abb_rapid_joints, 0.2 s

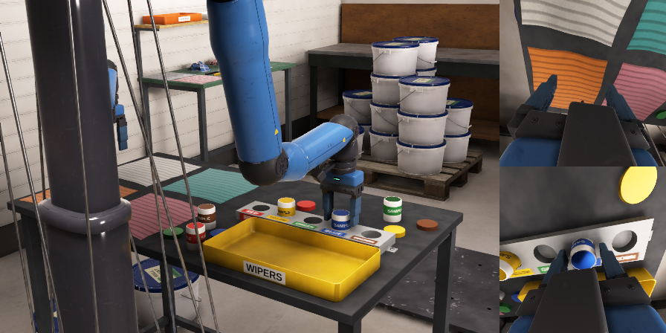R joints 1 6 90 0 -96 -1, 474 -220 902, 0 0 -100, 1 -100 0, 62. L joints 45 21 87 0 -108 -45, 419 550 997, 0 0 -100, 0 -100 0, 94. Torso joints 821. Base. Camera -801 -908 1485, 76 58 -30, 60 -80 -3
T_ROB_R: MoveAbsJ [0.7,5.9,90.2,0.0,-96.1,-1.1], vmax, fine, tool0;
T_ROB_R: g_MoveTo 61.7;
T_ROB_L: MoveAbsJ [44.6,20.8,87.0,0.0,-107.8,-44.6], vmax, fine, tool0;
T_ROB_L: g_MoveTo 94.0;
Set_torso [820.9];
Set_base [0.0,0.0,0.0];

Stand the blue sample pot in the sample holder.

T_ROB_R: g_MoveTo 63.9;
